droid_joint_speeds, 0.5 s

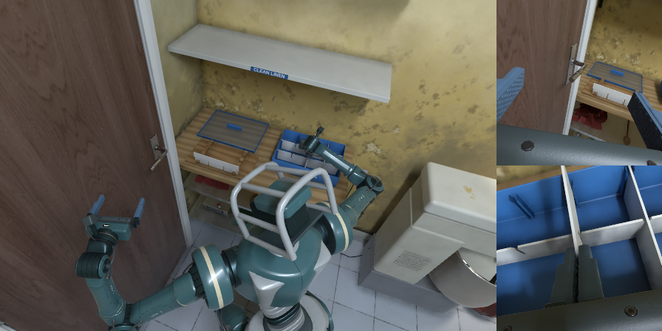R joints 58 71 -47 107 -138 91 70, 515 -483 93, 49 -49 -73, -70 -71 1, 2. L joints 11 55 65 128 -79 84 -2, 326 395 344, 90 -44 -7, -44 -90 -5, 110. Torso joints 247. Base. Camera -285 297 1066, 61 -32 -73, -42 -91 5

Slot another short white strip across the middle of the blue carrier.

[-0.15, 0.01, -0.06, 0.00, -0.09, -0.15, 0.11, 1.00, 0.00, 0.00, 0.00, 0.00, 0.00, 0.00, 0.00, 0.00, 0.000, 0.000, 0.000, 0.000]
